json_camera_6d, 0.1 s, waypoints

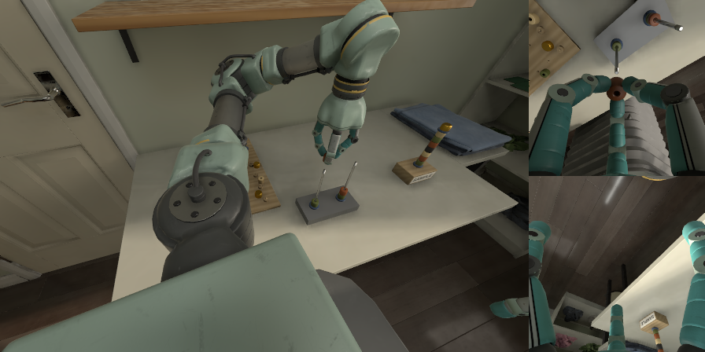R 408 189 267, 0 70 72, -38 -66 64, 142, tips 0 -82 147, 71 41 147, -71 41 147. L 157 -53 487, 0 70 72, 98 -13 13, 17, tips 0 15 146, 14 -8 146, -16 -8 146. Base. Head 67 46. Camera 552, 0 -70 -72
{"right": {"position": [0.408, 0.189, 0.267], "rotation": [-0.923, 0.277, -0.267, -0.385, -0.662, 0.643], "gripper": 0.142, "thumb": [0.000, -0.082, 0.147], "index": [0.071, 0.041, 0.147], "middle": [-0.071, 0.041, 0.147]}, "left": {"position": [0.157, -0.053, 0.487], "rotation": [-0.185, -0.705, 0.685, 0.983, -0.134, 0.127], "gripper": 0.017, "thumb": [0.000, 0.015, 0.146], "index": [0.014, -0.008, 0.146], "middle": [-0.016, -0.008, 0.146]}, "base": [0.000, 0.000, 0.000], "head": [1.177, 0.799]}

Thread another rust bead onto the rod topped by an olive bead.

{"right": {"position": [0.408, 0.189, 0.267], "rotation": [-0.923, 0.277, -0.266, -0.384, -0.663, 0.643], "gripper": 0.142, "thumb": [0.000, -0.082, 0.147], "index": [0.071, 0.041, 0.147], "middle": [-0.071, 0.041, 0.147]}, "left": {"position": [0.157, -0.037, 0.503], "rotation": [-0.184, -0.705, 0.685, 0.983, -0.132, 0.129], "gripper": 0.002, "thumb": [0.000, 0.006, 0.141], "index": [0.002, -0.001, 0.139], "middle": [-0.002, -0.002, 0.139]}, "base": [0.001, 0.000, 0.000], "head": [1.159, 0.799]}
